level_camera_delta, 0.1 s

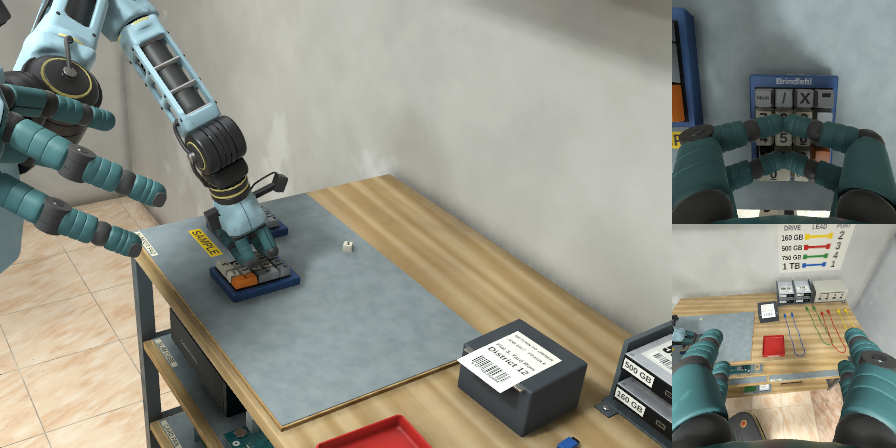R -146 241 503, 78 47 41, 46 1 -89, 112, tips 19 -66 131, 19 66 131, -19 66 131, -19 -66 131. L -99 665 1093, 23 96 15, 53 1 -85, 0, tips 19 6 110, 19 -7 110, -19 -6 108, -19 6 108. Base. Camera 705, 2 48 88, 100 -5 0

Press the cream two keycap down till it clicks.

R500500500500500500500 L501513501501500499501t500498498i500503498m500503499r500498500 B500500500
